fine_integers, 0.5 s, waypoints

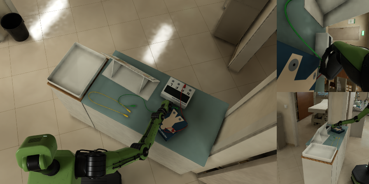R 520 -625 894, 7 -74 -67, 100 10 0, 0, tips 19 41 106, 21 52 108, 6 43 66, -10 40 58. Base. Camera -51 -326 2526, 39 -3 -92, 0 -100 3
51996,-62490,89402,16275,17992,-7242,0,1859,4106,10633,2084,5172,10833,608,4336,6592,-991,4047,5837,0,0,0

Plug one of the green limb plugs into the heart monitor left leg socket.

52066,-62526,90885,16182,17891,-7333,0,1757,4406,10436,1984,4872,10633,609,4457,6641,-993,4204,5847,8,0,7
